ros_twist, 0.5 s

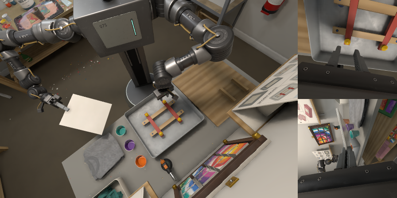R 384 -450 199, 63 71 -31, -14 -29 -95, 3. L 440 148 131, 0 0 -100, 34 -94 0, 36. Base. Camera 757 89 915, -39 -4 -92, 22 97 -14

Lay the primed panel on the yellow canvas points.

right_twist: {linear: {x: 0.002, y: 0.000, z: 0.000}, angular: {x: 0.00, y: 0.00, z: 0.00}}
right_gripper: {position: 0.000}
left_twist: {linear: {x: 0.000, y: 0.001, z: 0.001}, angular: {x: 0.00, y: 0.00, z: 0.00}}
left_gripper: {position: 0.036}
cmd_vel: {linear: {x: 0.000, y: 0.000}, angular: {z: 0.162}}
